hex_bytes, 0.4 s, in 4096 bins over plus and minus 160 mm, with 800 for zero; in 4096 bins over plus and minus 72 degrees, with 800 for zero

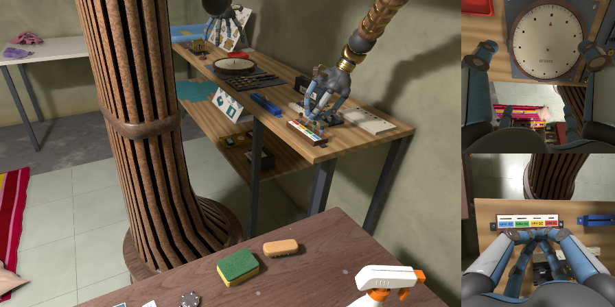R 302 476 988, -42 91 -2, 30 16 94, 10, tips 0 -14 179, 14 0 179, 0 15 179, -15 0 180. L -37 376 1723, 0 100 0, 96 0 -27, 195, tips 0 110 179, 110 0 179, 0 -110 179, -110 0 179. Base. Camera 1447, 0 55 84, 100 0 0

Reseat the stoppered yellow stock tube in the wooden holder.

7CB81681E7EE7CC7DAFFF8007F380D80E80C80D7FD81C8157F380180C800800800800800800000800800800800800800800800800800800800800800800
